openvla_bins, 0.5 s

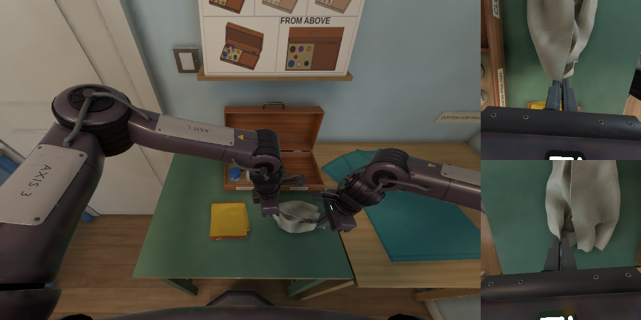R 261 205 585, -17 66 74, 1 -75 67, 3. L 97 162 584, 18 65 74, 0 75 -66, 3. Base. Head 0 48. Camera 1435, 0 -67 -75

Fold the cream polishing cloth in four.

137 70 91 130 114 140 12 117 85 87 127 144 113 1 128 128 128 128 128
